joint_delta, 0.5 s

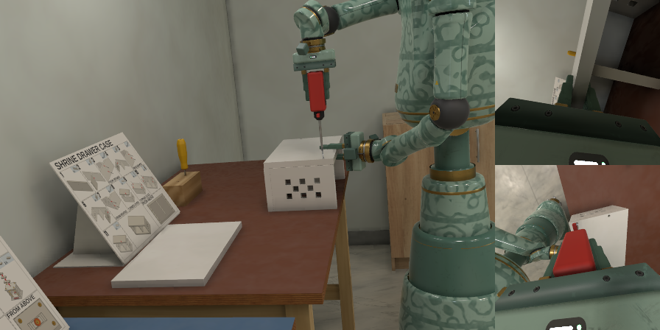R joints 80 -3 -87 87 116 -114 42, 364 92 1126, 0 -1 -100, 100 -7 0, 42. L joints 1 5 -62 72 -97 -53 46, 363 -52 939, 94 -34 0, 0 0 -100, 17. Torso joints 506. Base. Camera 298 1729 1297, 17 -96 -21, -98 -15 -11

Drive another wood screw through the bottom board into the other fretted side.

R498500497504497503503490 L498500503505509511486483 B500500500
